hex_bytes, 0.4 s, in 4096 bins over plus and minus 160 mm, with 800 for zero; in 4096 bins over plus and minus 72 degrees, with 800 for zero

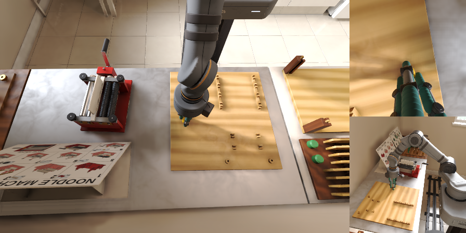R 57 604 233, 0 100 0, -89 0 -46, 25. Base. Camera 632, 2 93 38, 100 -2 0

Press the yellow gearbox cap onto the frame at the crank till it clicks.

6D57FB685800800800E08800800800
